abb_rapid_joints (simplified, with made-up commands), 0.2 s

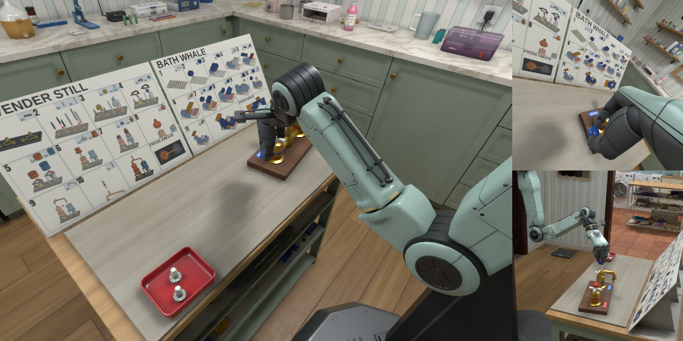R joints 56 3 120 -24 -91 32, 292 -439 134, 0 -5 -100, -10 -99 4, 8, tips 19 36 148, 21 74 150, 9 54 77, -14 50 68. Torso joints 631. Base. Camera 466 115 561, -20 -73 -65, -97 23 4
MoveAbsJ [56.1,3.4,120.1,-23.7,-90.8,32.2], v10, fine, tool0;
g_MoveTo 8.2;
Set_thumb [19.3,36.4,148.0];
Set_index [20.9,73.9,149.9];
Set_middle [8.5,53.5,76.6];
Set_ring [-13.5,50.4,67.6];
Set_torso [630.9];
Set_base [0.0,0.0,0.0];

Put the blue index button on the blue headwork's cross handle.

MoveAbsJ [61.8,7.6,119.8,-20.7,-93.0,26.3], v300, fine, tool0;
g_MoveTo 0.0;
Set_thumb [20.6,47.9,145.0];
Set_index [22.1,62.8,146.7];
Set_middle [8.5,53.6,76.4];
Set_ring [-13.5,50.5,67.5];
Set_base [0.1,0.0,0.0];
